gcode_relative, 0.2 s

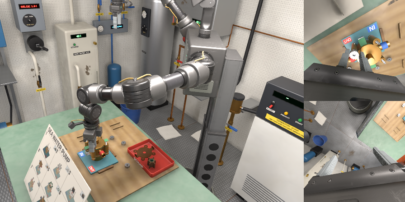R 572 -242 543, 0 0 -100, 0 100 0, 110. L 539 459 132, 0 0 -100, 4 -100 0, 31. Base. Camera 235 1295 909, 4 -86 -51, -99 -9 7

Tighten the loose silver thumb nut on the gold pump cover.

T2 G91 G1 X0.1 Y-0.1 Z0.2 A0.0 B0.1 C25.9 S30.5
